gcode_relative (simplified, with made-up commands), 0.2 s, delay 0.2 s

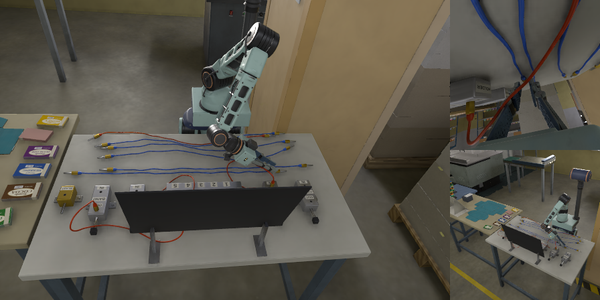R 403 199 966, 1 82 -57, -100 1 0, 22. Base. Camera 1202 -153 1809, -72 14 -68, 11 99 9

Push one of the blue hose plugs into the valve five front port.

G91 G1 X0.1 Y0.2 Z-4.7
